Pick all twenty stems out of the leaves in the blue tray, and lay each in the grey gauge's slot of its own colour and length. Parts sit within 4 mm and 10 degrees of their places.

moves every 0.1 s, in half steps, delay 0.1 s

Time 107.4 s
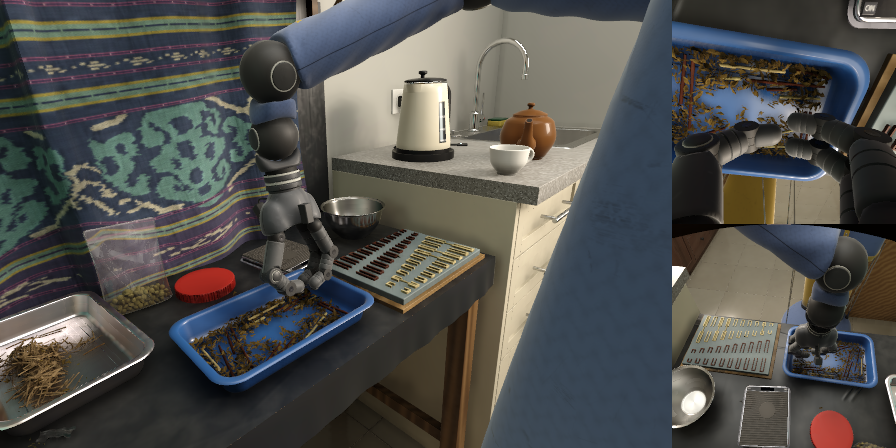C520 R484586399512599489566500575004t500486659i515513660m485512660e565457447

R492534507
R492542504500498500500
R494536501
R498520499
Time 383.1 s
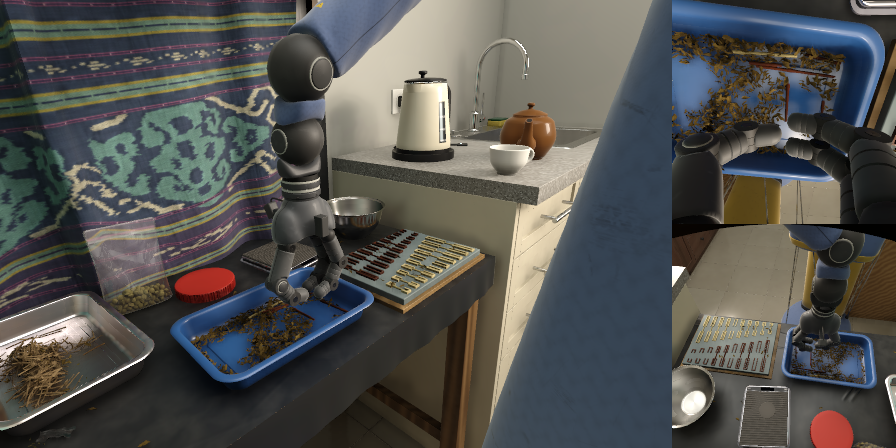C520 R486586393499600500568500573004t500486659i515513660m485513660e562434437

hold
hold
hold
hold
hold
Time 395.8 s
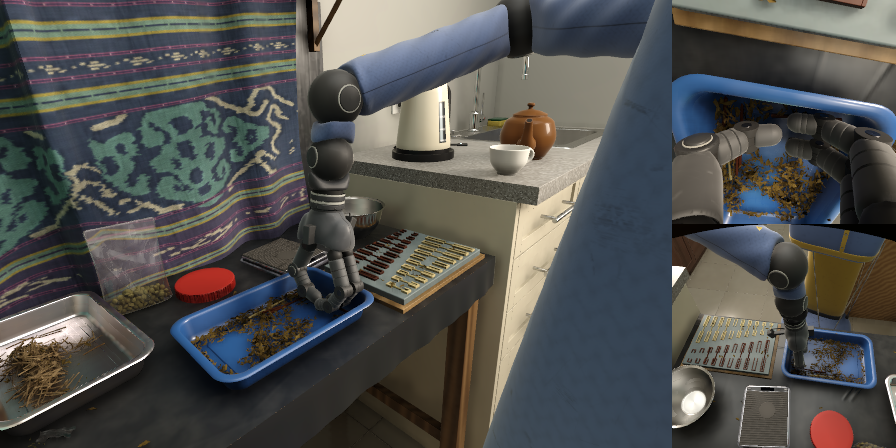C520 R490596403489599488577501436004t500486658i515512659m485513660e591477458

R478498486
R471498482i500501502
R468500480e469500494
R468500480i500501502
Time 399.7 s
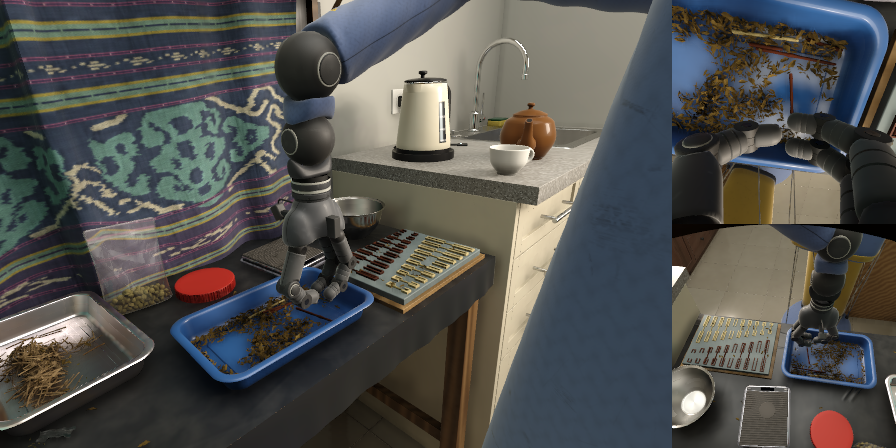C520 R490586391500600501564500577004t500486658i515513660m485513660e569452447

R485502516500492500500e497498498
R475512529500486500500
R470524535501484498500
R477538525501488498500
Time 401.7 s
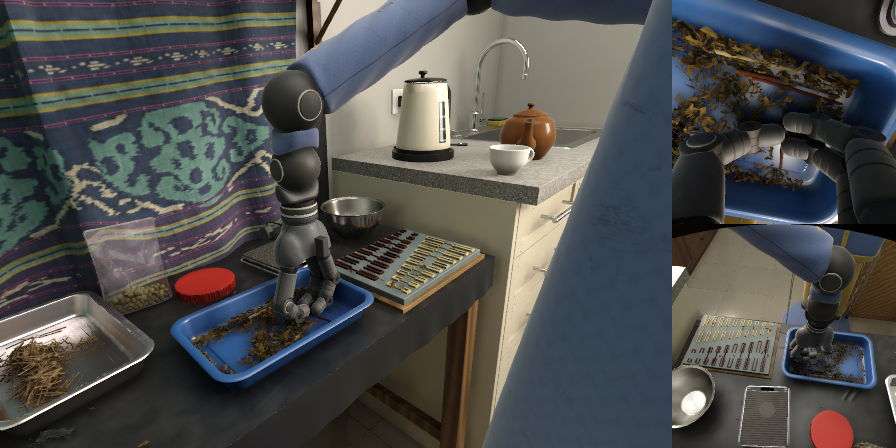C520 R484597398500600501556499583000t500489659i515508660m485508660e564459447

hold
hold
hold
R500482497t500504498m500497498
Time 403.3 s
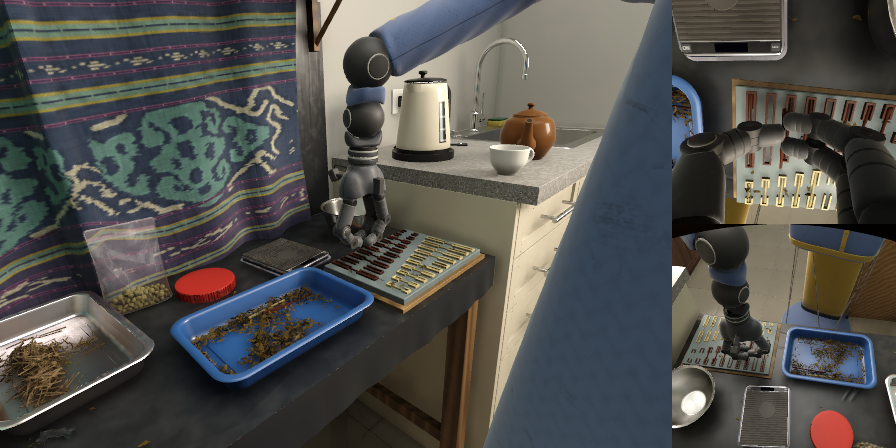C520 R510583441496600503568501573000t500489659i515508661m485508661e610450455

R527506544503504500500
R511500519
hold
R500498497
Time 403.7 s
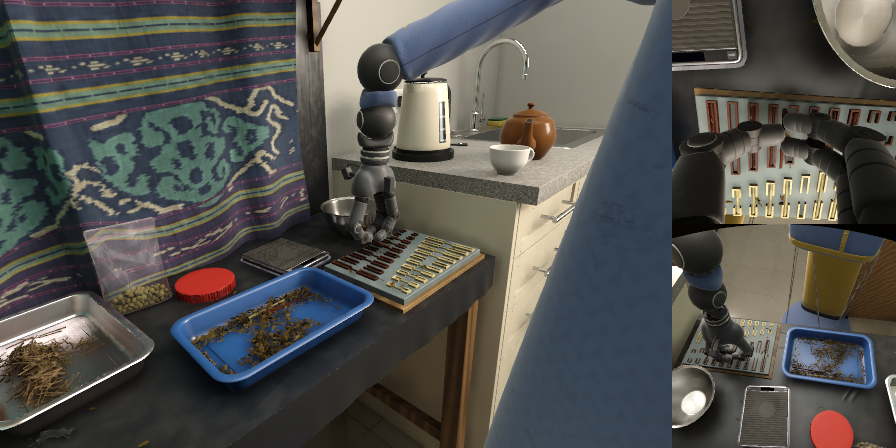C520 R517585452495600504571501571000t500489659i515508661m485508661e618451456

hold
R501498498
R506502502
R511508506
R513518506
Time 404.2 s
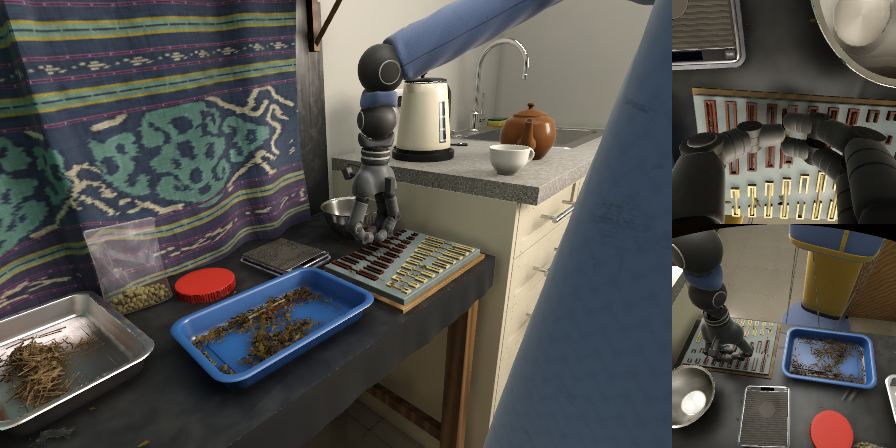C520 R518586453495600504571500571000t500489659i515508661m485508661e619452456

R512522501502502501500
R508518499
R504510495
R502502494
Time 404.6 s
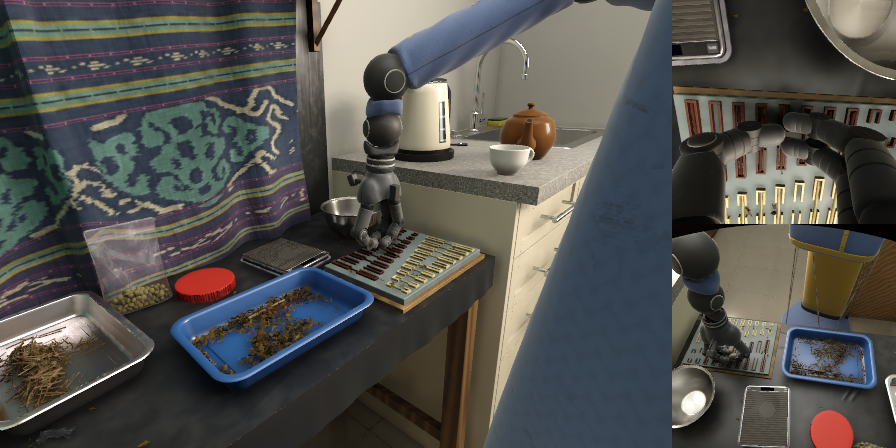C520 R520590454495600505571500570000t500489659i515508661m485508661e621454457

R502498494
hold
hold
hold
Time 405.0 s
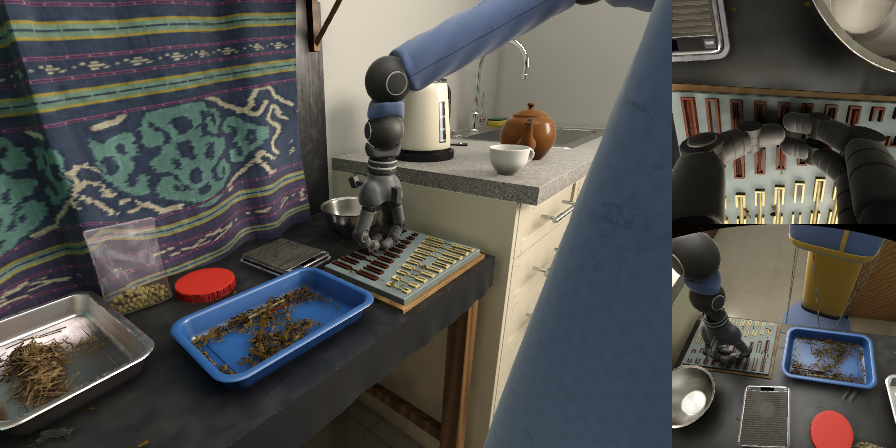C520 R521591453495600505571500570000t500489659i515508661m485508661e621455457

hold
hold
hold
hold
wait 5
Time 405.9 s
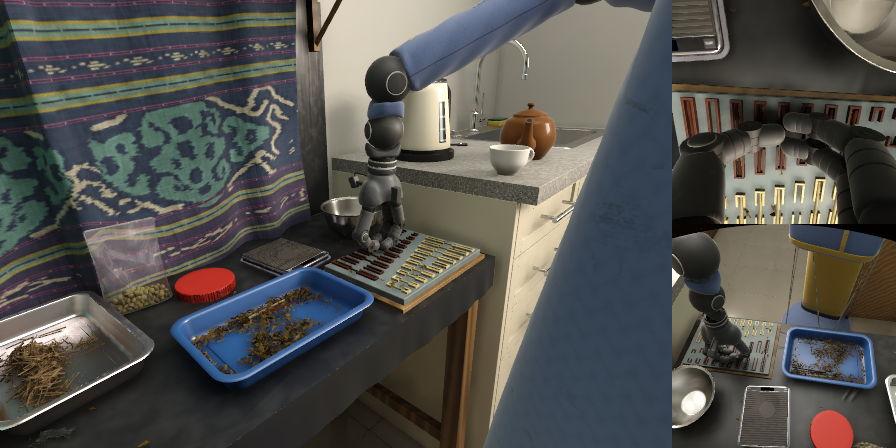C520 R521591453495600505571500570000t500489659i515508661m485508661e621455457

hold
hold
hold
Rt500502499
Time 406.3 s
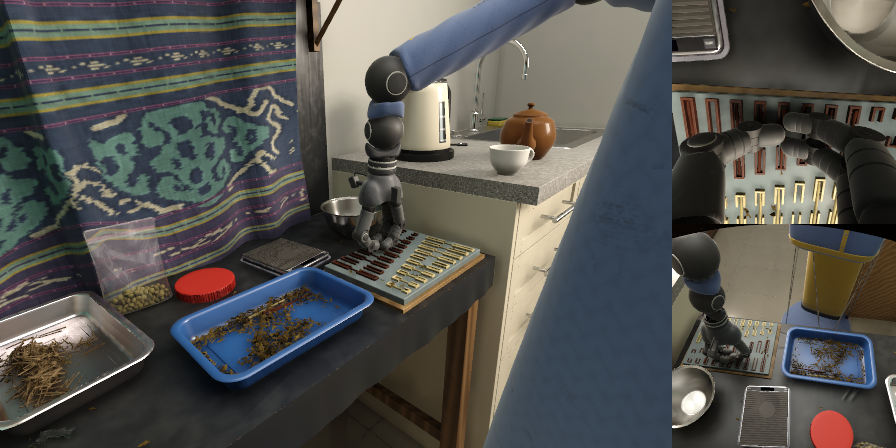C520 R521591453495600505571500570000t500489659i515508661m485508661e621455457

Rt500501499i500499499m500499499
Rt500499500i500501500m500501500
Rt500498500i500502500m500502500
Rt500497500i500503500m500503500
Ri500504500m500504500
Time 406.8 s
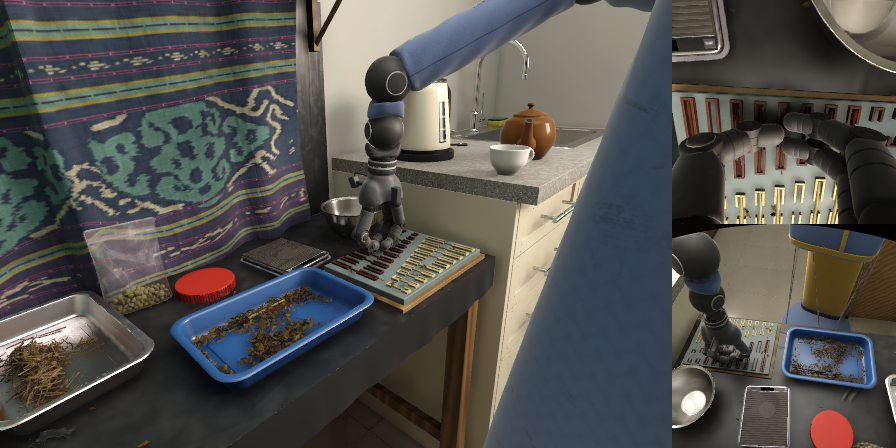C520 R521591453495600505571500570000t500488659i515509661m485509661e621455457

hold
hold
hold
hold
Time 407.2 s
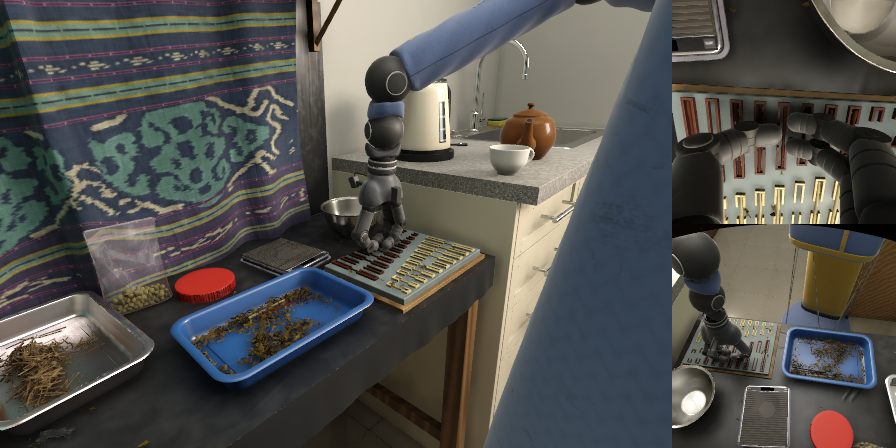C520 R521591453495600505571500570004t500486659i515512661m485513661e621455457

R498482493i500500499
R493466487498500499500
R471462462496500499500
R448470436493500499500e450488496
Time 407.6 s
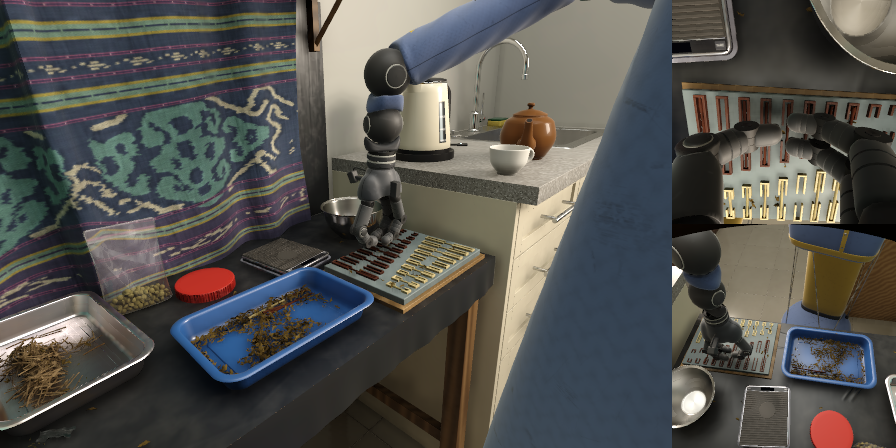C520 R520586451495600504571501570004t500486659i515513660m485513661e621453456

R428476413490500500500e430490496
R420480404490502500500
R420486401488502499500
R423494401488502499500
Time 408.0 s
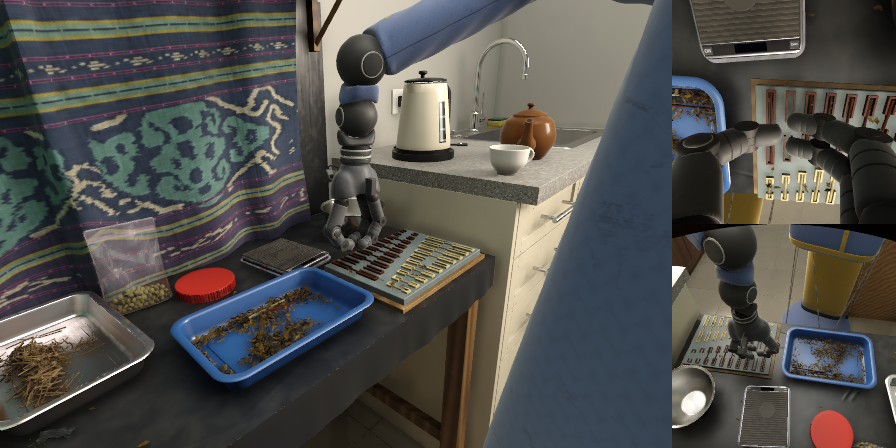C520 R504582433495600498572505569004t500486659i515513660m485513661e607450455

R421502400488502499500e412518492
R420508401489502501500e412524489
R425512408489500501500e422528489
R436514419490500500500
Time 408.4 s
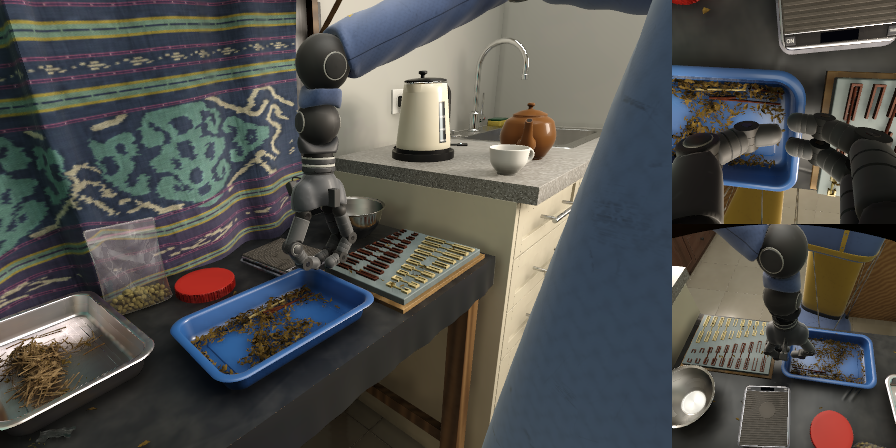C520 R488583413496599490573510568004t500486659i515513660m485513661e588453453

R453510440493502499500
R470506461496502502500
R484500478
R495498491499500502500
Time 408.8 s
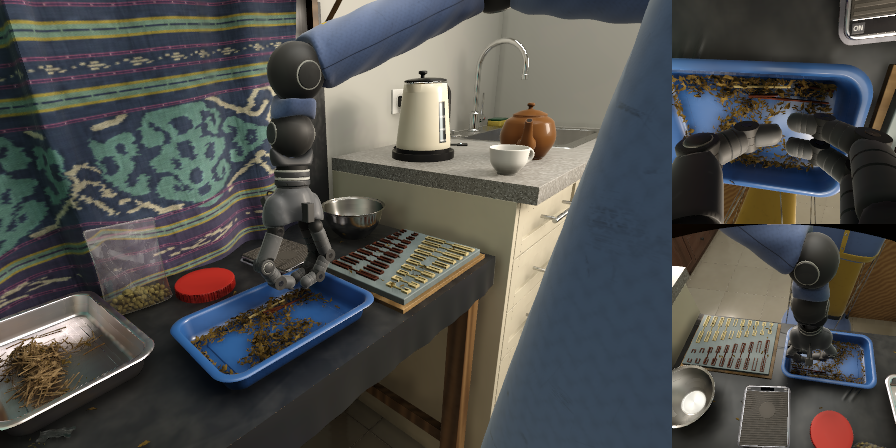C520 R479586401496599485573513567004t500486659i515513660m485513661e576458451

hold
hold
hold
hold
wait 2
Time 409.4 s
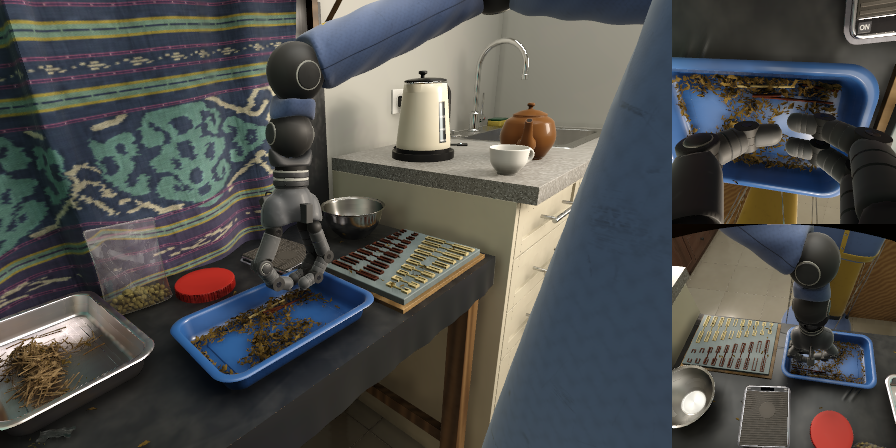C520 R479586401496599485573513567004t500486659i515513660m485513661e575458451

hold
hold
hold
R493506505
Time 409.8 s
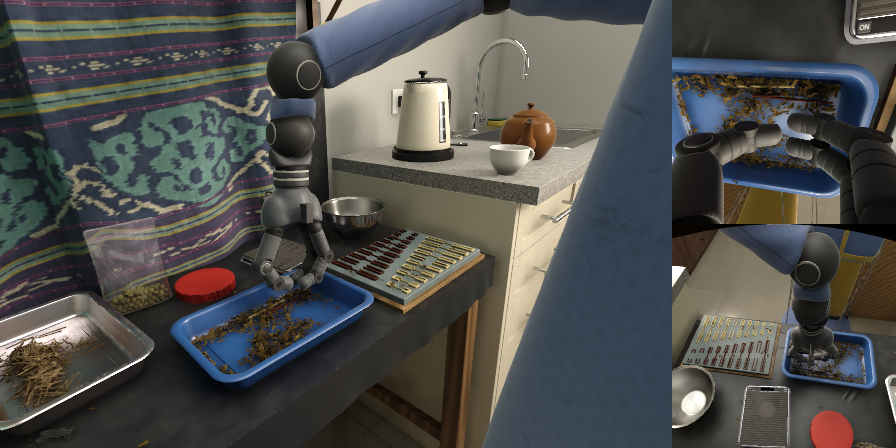C520 R479586401496599485573514567004t500486659i515513660m485513661e576458451

R487518513
R486536514497500500500
R489544511
R495536506
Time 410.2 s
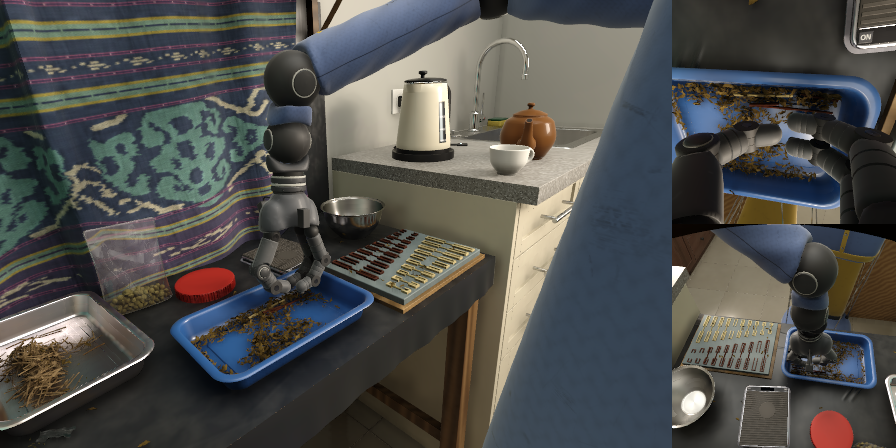C520 R477590403496599484573514567004t500486659i515513660m485513661e574462451

R497522500
R500512497
R500506497
hold
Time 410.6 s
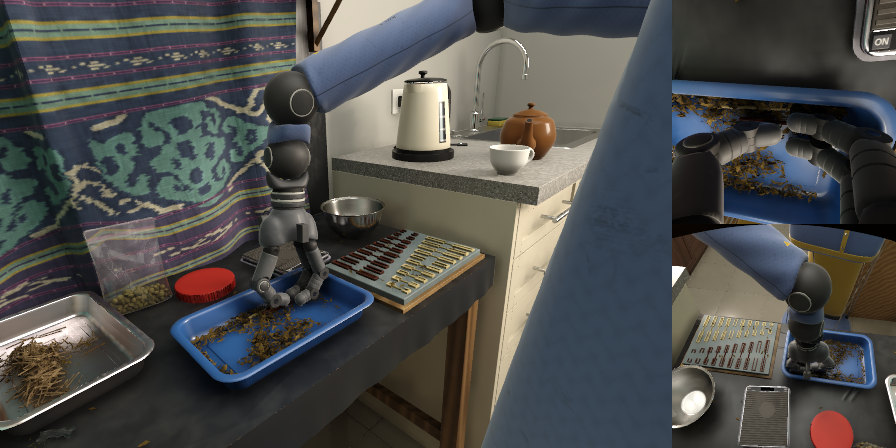C520 R476596404496599483573514567004t500486659i515512660m485513661e573466452

R501500496
R506498492i500500501
R511498486
R516498480
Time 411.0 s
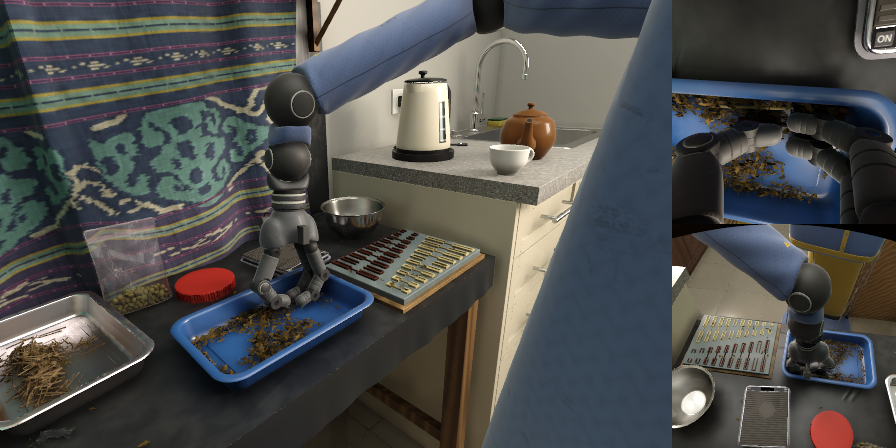C520 R476596404495599484573514567004t500486659i515512660m485513661e573466452

R521498473
R525498471e510496503
R525498471
R519498476
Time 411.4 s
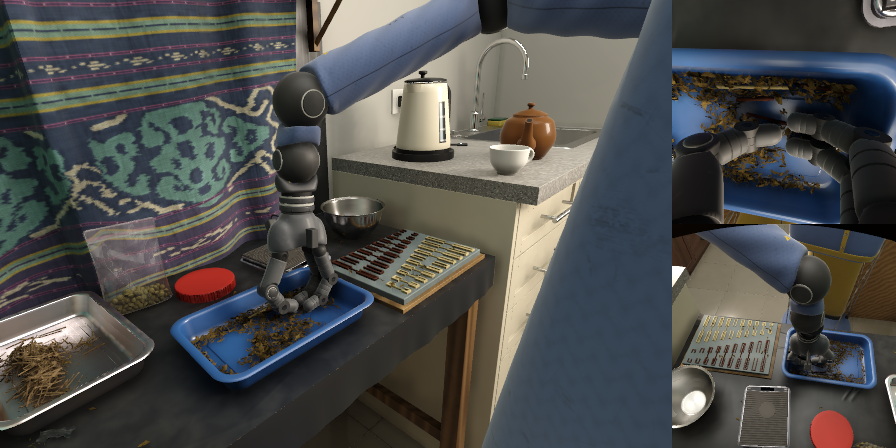C520 R481596399495599484573515567004t500486659i515512660m485513661e575466453

R514496483
R506480492500502500500
R501462496501508498500
R497462495504538498500
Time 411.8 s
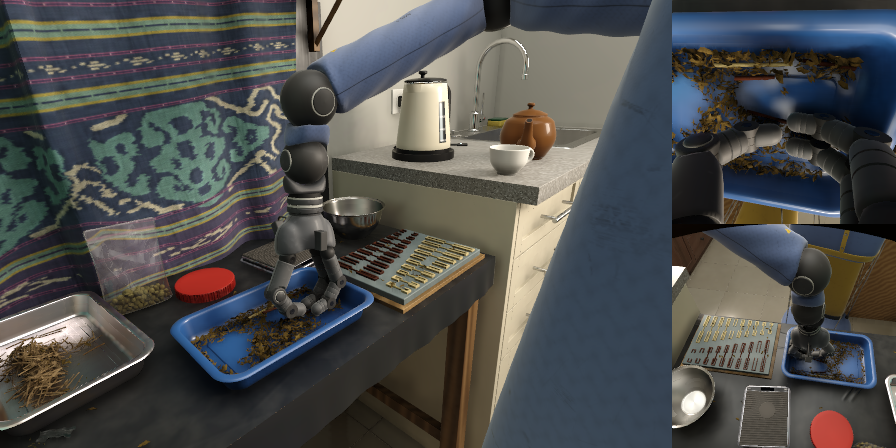C520 R484595396495599484573515566004t500486659i515512660m485513661e577465453

R492472491507570495500
R492484491508586493500e488506499
R489488491508590493500e475506493
R489490491506592492500e472504491
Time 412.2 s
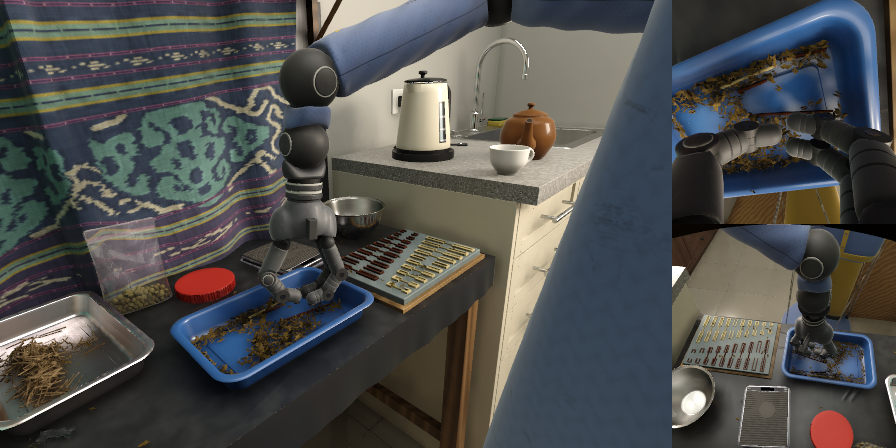C520 R483589395492599490595510531004t500486659i515512660m485513661e577463453

R489492491505592491500
R489490491505590491500
R489490491503590490500e463506489
R491492493502580491500e462480480
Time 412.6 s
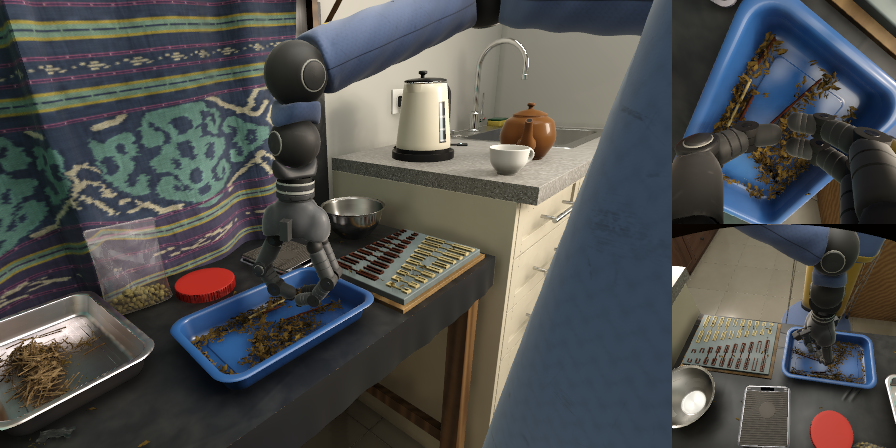C520 R481587394495600498594504465004t500486659i515512660m485513661e570464450

R492492494501558493500e474466482
R495494496501536496500e486478489
R498496499500516497500
hold
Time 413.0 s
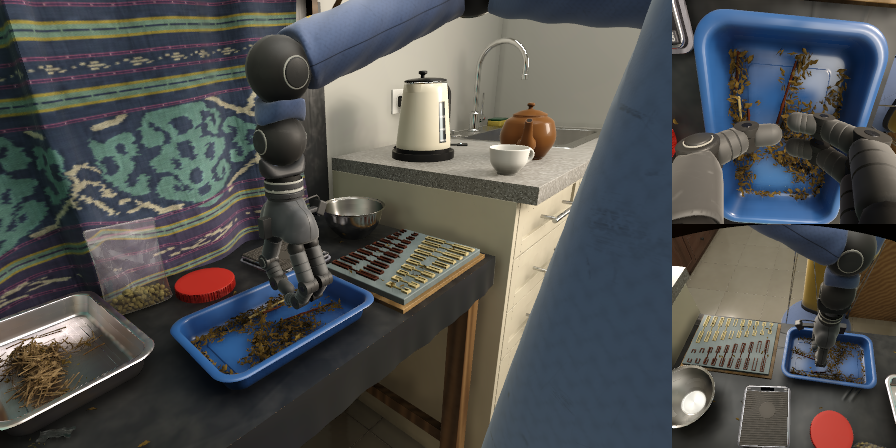C520 R479586393499600500570500428004t500486659i515512660m485513661e564460447

R500498497
hold
hold
hold
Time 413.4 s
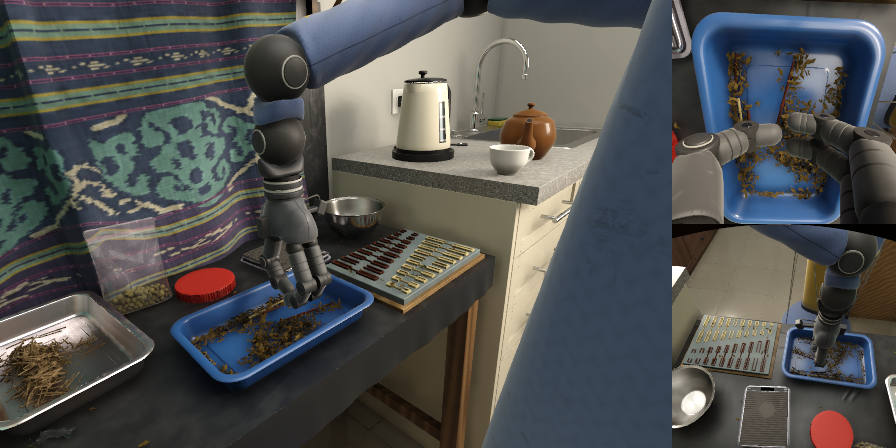C520 R479586393500600499568500427004t500486659i515512660m485513661e564460447

hold
hold
hold
hold
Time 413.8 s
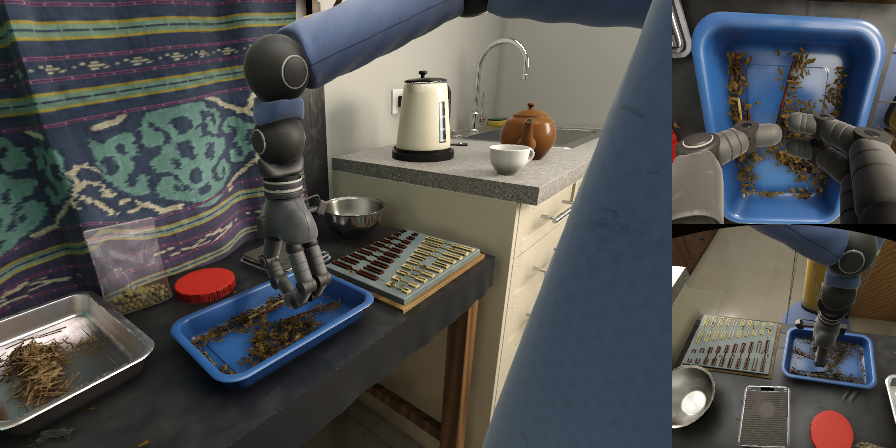C520 R479586393500600500568500427004t500486659i515512660m485513661e564460447

hold
R508508509500512500500
R516520518500524500500
R520538520500528500500
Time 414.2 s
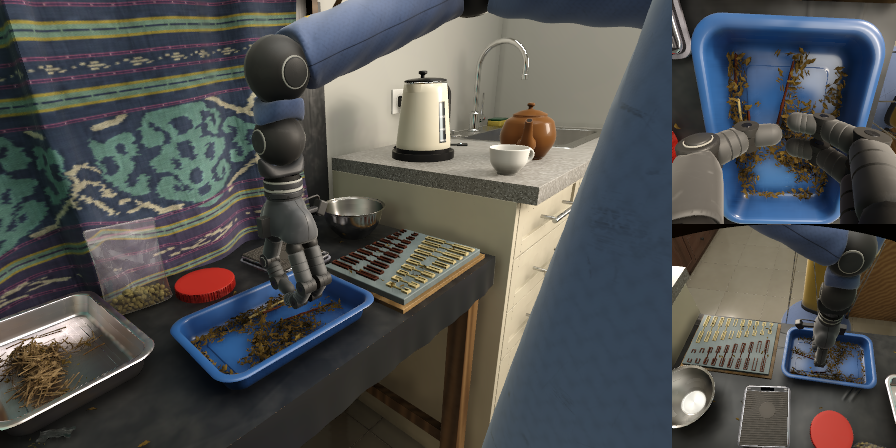C520 R480587394500600500566500425004t500486659i515512660m485513661e565460447

R516548518501524498500
R510542510501514498500
R502524501
R500510497
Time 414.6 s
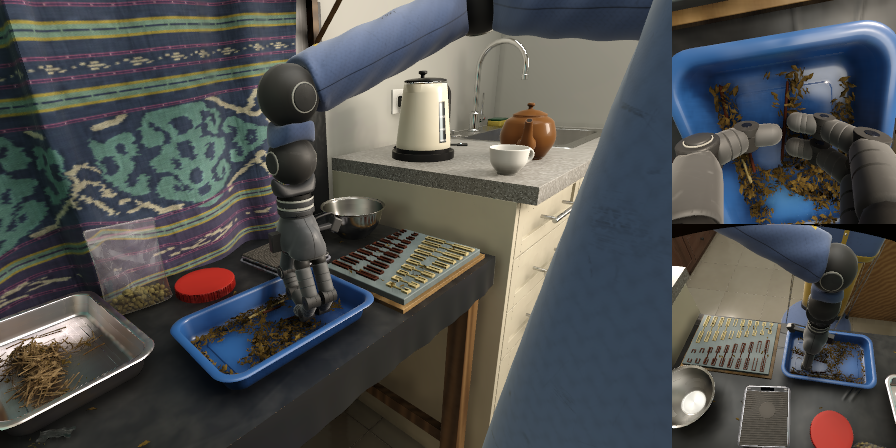C520 R483596398500600499553499415004t500486659i515512660m485513661e567468450

R500504497502500501500
hold
hold
hold
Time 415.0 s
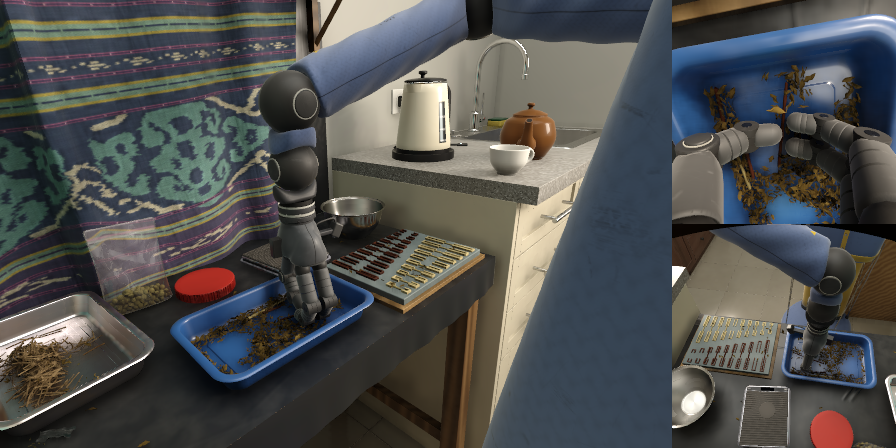C520 R483597398500600500553500415004t500486659i515512660m485513660e567469450

Rt500505500i500495500m500495500
hold
Rt500505500i500495500m500495500
Rt500501500i500498500m500495500
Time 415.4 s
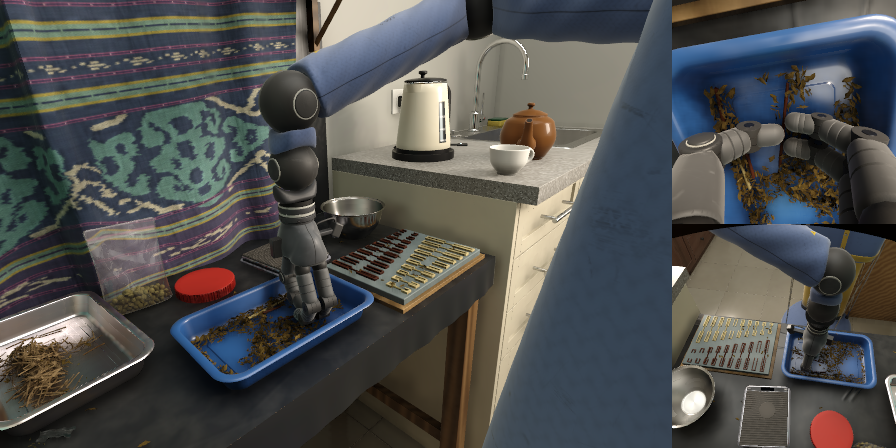C520 R483597398500600500553500415000t500490659i515509660m485509660e567469450

Rt500501499i500498499m500498499
Rt500503498i500496498m500497498
Rt500505497m500496498
Ri500496498m500496498
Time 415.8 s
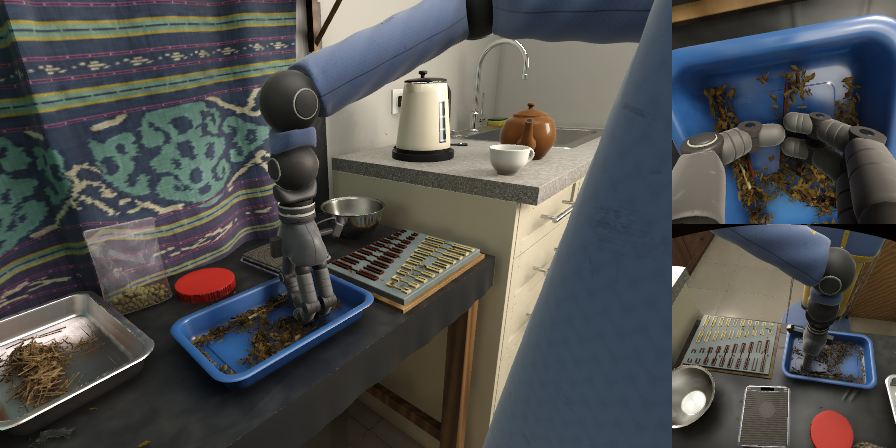C520 R483597398500600500553500415000t500489659i515508661m485508661e567469450

hold
hold
hold
hold
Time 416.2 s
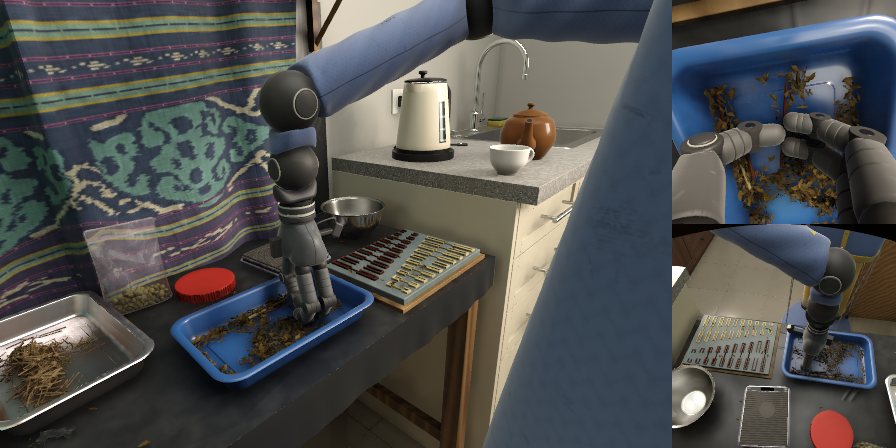C520 R483597398500600500553500415000t500490659i515508661m485508661e567469450

R500482497t500504497m500497498
R502462501500502500500t500504498
R509440515500518500500t500503498i500497498e535462507
R524430531499538502500
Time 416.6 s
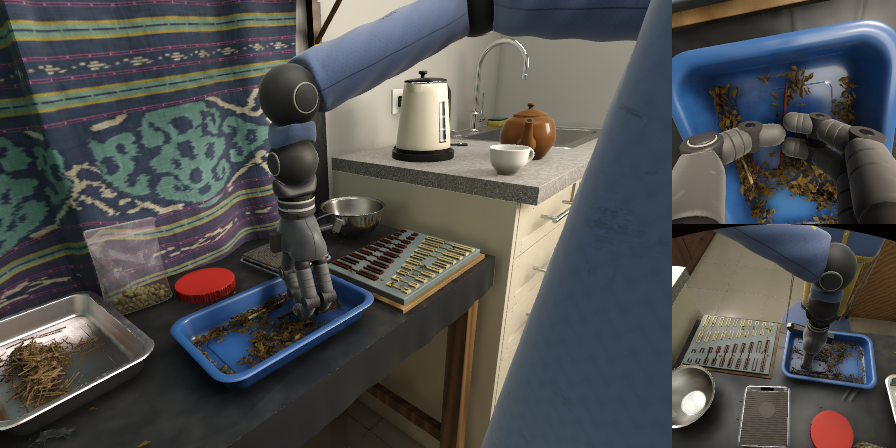C520 R483594398500600500552500415000t500490659i515508661m485508661e568467450

R542440556499566504500
R556464577499588504500i500497499m500498499e605494529
R563486588499600504500e604476520
R560498585499600504500e594484516
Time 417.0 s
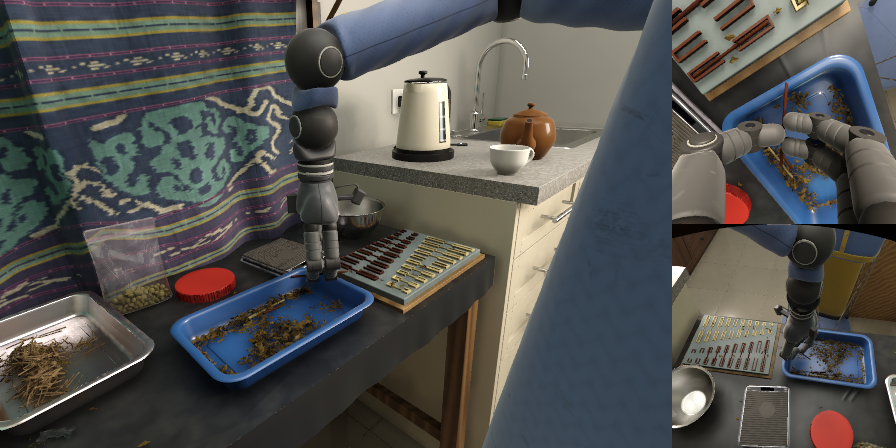C520 R492583410497600500510500401000t500490659i515508660m485508661e586462455

R555506579502596504500e588514518
R551512571502586504500e579528516
R539512554502564501500e555522510
R526508535502542501500e532512505
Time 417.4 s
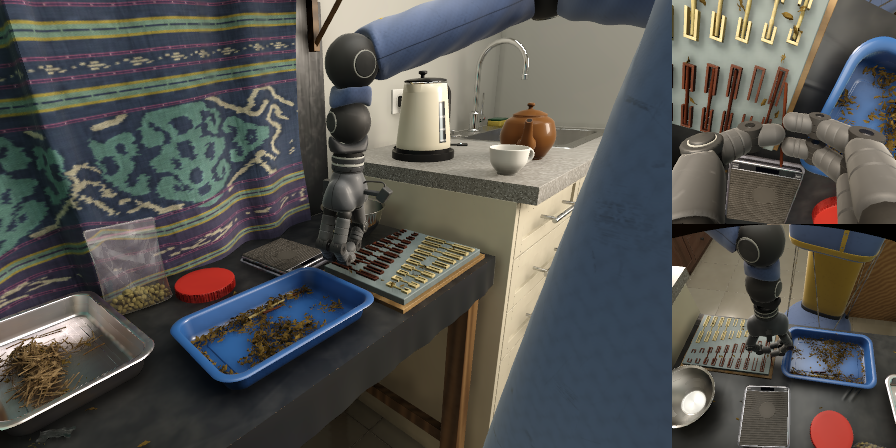C520 R503584427494600503445499417000t500490659i515508661m485508661e604462458

R510502513503520500500e515508504
R502498501
hold
hold
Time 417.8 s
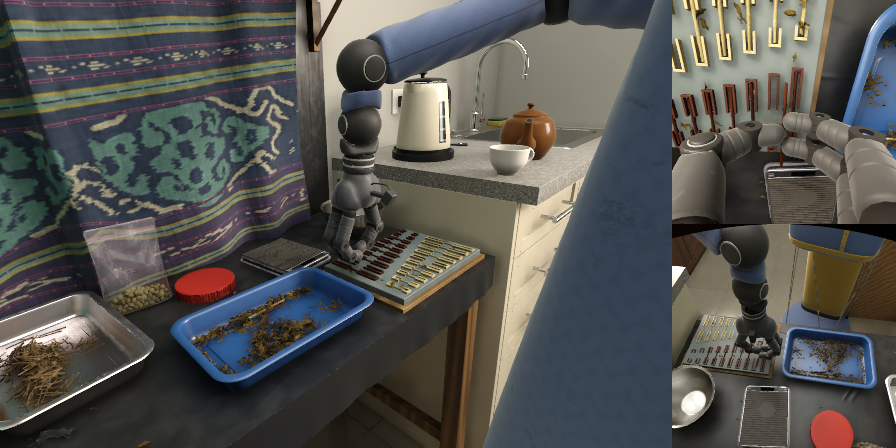C520 R507585432494600504429499429000t500490659i515508661m485508661e608463459

hold
hold
hold
hold
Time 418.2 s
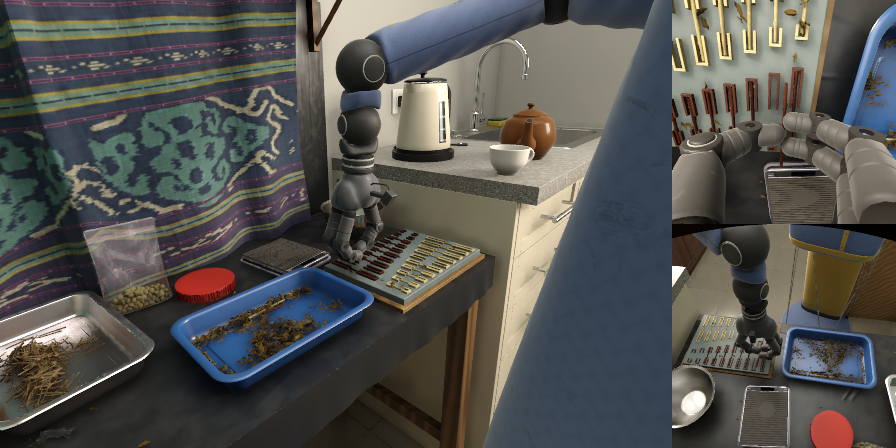C520 R507585432495600505430500429000t500490659i515508661m485508661e608463459

hold
hold
hold
hold
hold
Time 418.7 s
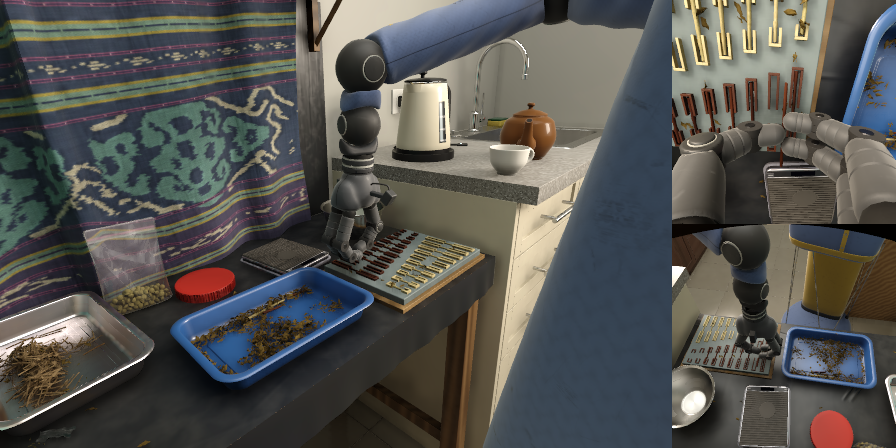C520 R507585432495600505430500429000t500490659i515508661m485508661e608463459

hold
R505502504
R509508512502502501500
R511518511
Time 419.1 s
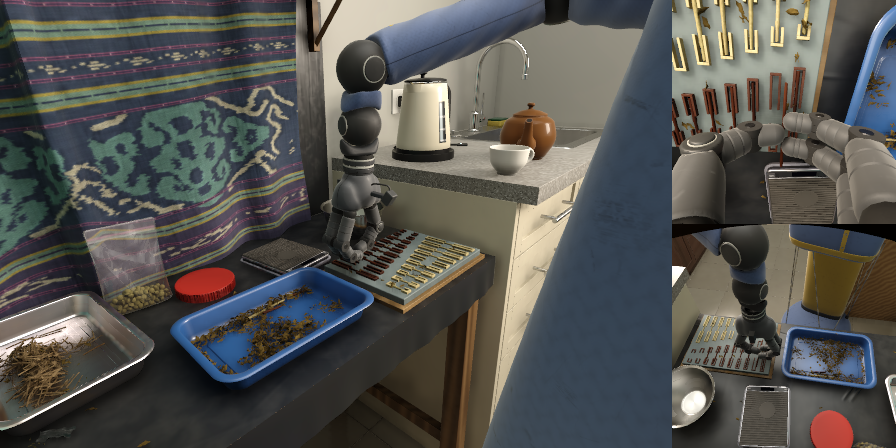C520 R507585433495600505430500429000t500490659i515508661m485508661e608463459

R511524509
R509520502
R505510497
hold
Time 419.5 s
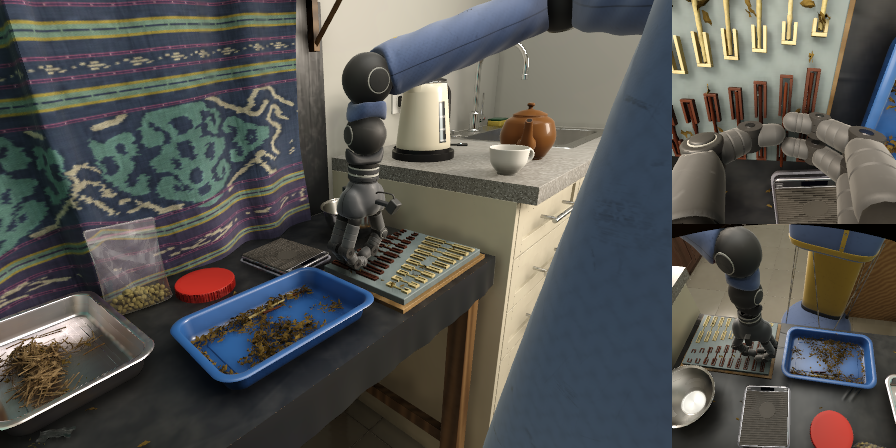C520 R510590435494600505429499429000t500489659i515508661m485508661e611466459

R502498494
hold
hold
hold
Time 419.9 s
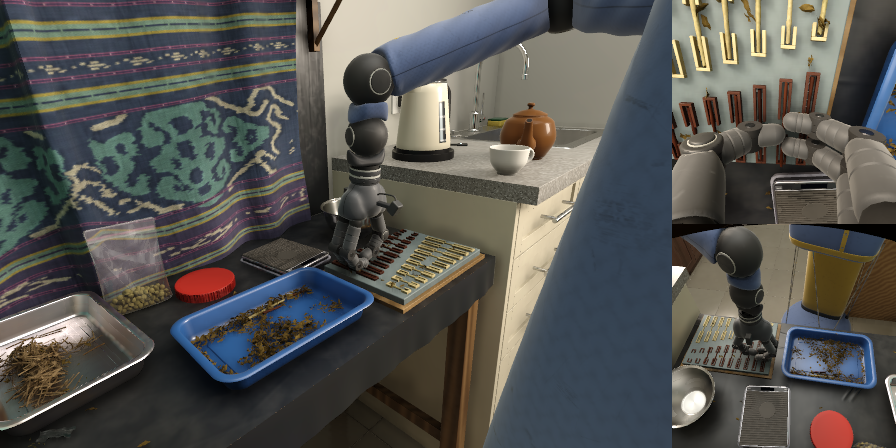C520 R510590434494600505429500429000t500490659i515508661m485508661e611467459

hold
hold
hold
hold
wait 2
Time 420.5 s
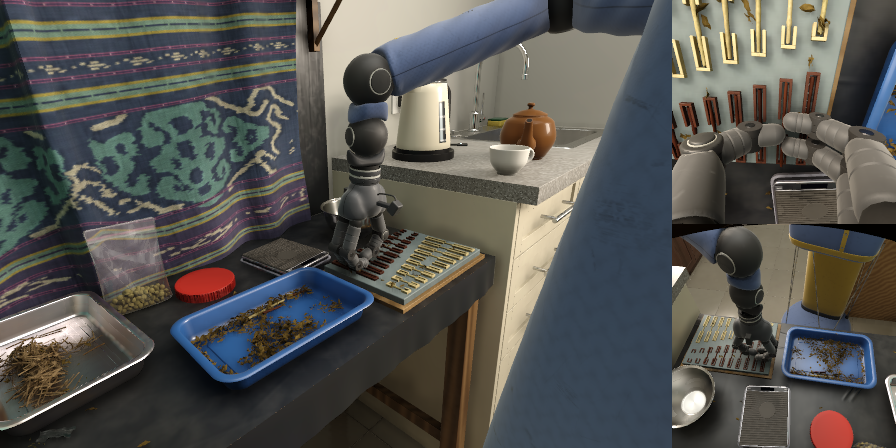C520 R510590434494600505429500429000t500490659i515508661m485508661e611467459

Rt500502499i500498499
Rt500501499i500499499m500499499
Rt500499500i500501500m500501500
Rt500498500i500502500m500502500
Rt500497500i500503500m500503500
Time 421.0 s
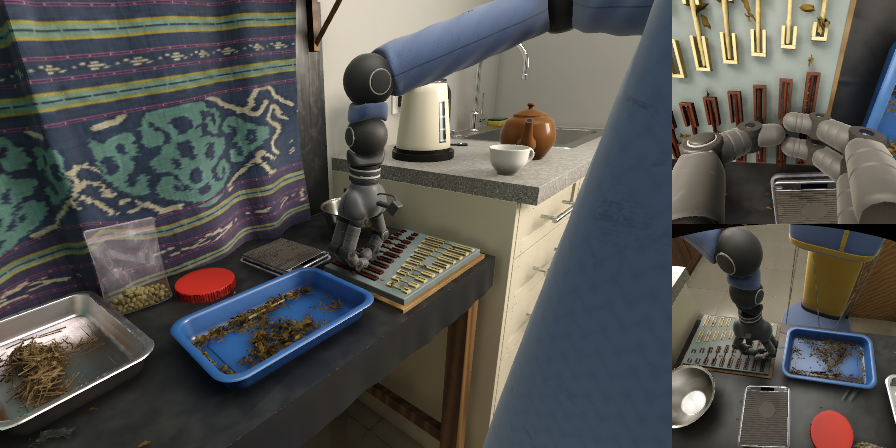C520 R510590434494600505429500429000t500489659i515508661m485508660e611467459

Ri500504500m500504500
hold
hold
hold
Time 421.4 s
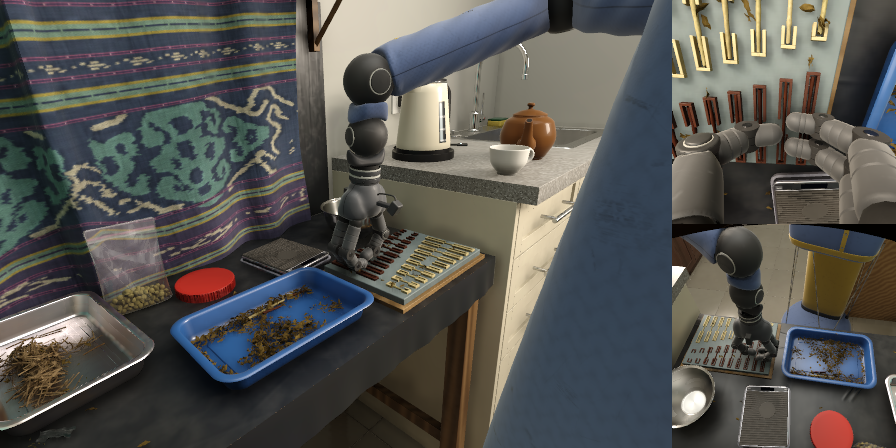C520 R510590434494600505429500429003t500486659i515512661m485512660e611467459

hold
hold
hold
hold
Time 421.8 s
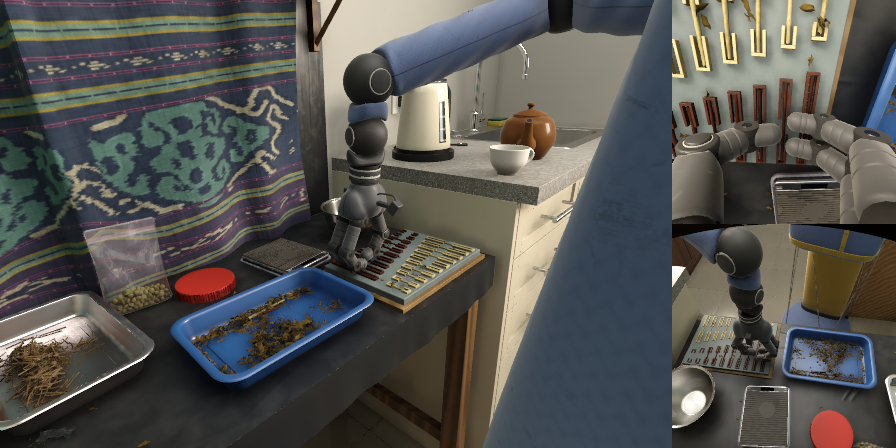C520 R510590434494600505429500429004t500486659i515513661m485513661e611467459

hold
hold
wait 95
R498482496
R492468491500500497500
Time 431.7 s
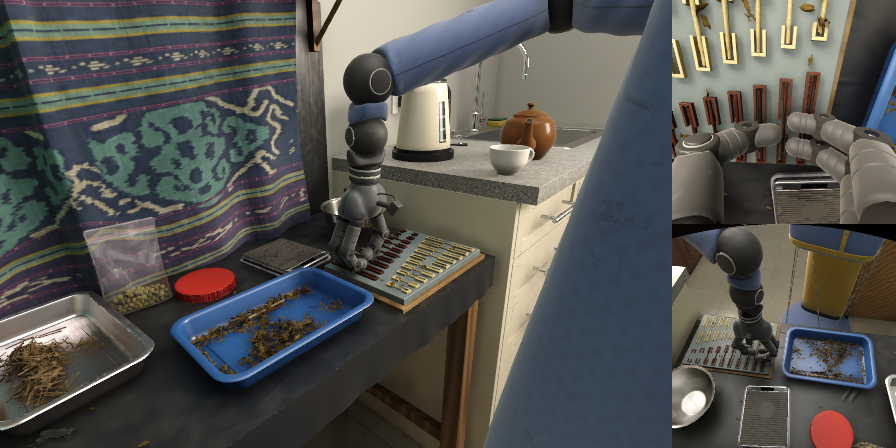C520 R510590434494600505429500429004t500486659i515513661m485513661e611467459

R468462470497500495500e458476492
R441468449493498492500e417456483
R424474435490498490500e389446473
R419478428489498489500e383468471
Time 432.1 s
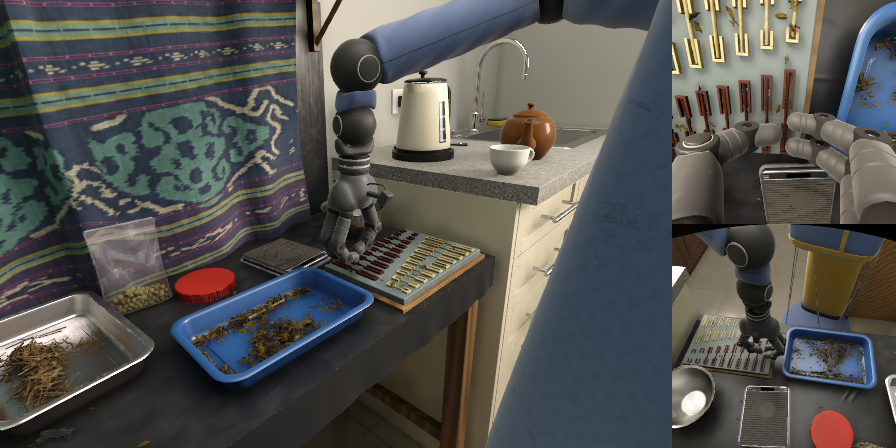C520 R504584429497600503429500429004t500486659i515513661m485513661e602461457

R414488425489498489500e384496473
R409500421487498487500e377514469
R412510424489498489500e379524466
R420516430490498490500e392516463
